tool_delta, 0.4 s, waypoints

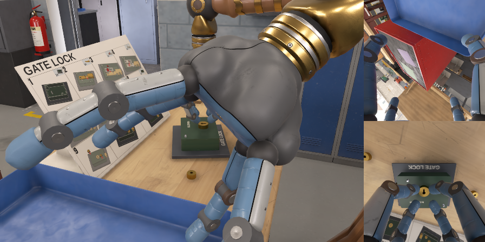R 51 335 765, 0 100 0, -70 0 -72, 36, tips 0 -28 179, 27 0 179, 0 28 179, -27 0 179. L -45 184 224, -72 64 -25, 53 75 40, 195, tips 0 110 179, 110 0 179, 0 -110 179, -110 0 179. Base. Camera 1274, -1 42 91, 100 2 0

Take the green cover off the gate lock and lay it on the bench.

R498499521500500500499t500500500i500500500m500500500r500500500 L500500500t500500500m500500500 B500500500
